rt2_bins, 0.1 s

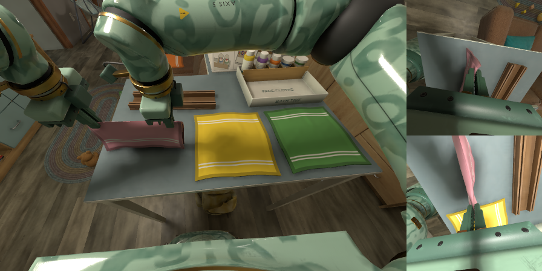R 420 65 129, 14 -1 -99, 99 -3 14, 4. L 431 257 129, 16 -1 -99, 99 -3 16, 4. Base. Head -4 55. Camera 173 -5 410, 57 -4 -82, -7 -100 0

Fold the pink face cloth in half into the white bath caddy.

0 130 128 132 128 121 129 250 129 128 132 127 121 129 251 128 128 128 128 128
